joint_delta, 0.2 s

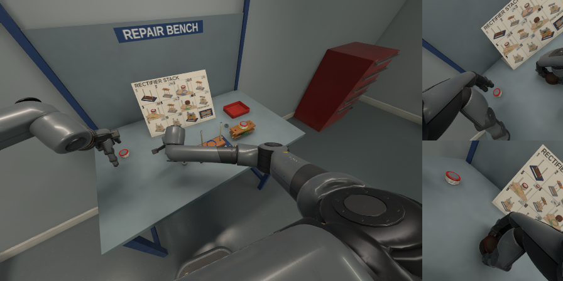R joints 49 28 -65 89 24 -65 61, 626 16 22, 0 0 -100, 98 21 0, 36, tips 16 18 123, 26 72 124, 6 71 125, -14 43 57. L joints 74 82 -72 112 -115 61 -119, 560 206 176, 1 -1 -100, -100 -10 -1, 96, tips 17 10 123, 29 -103 124, 6 -104 125, -13 -40 67. Torso joints 690. Base. Head -19 47. Camera 126 -26 594, 64 -23 -73, -33 -94 0

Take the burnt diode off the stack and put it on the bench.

R499499500499500501500501t500499500i500501500m500501500r500500500 L500500500500500500500481t500489501i499512500m500512500r500500500 B500500500
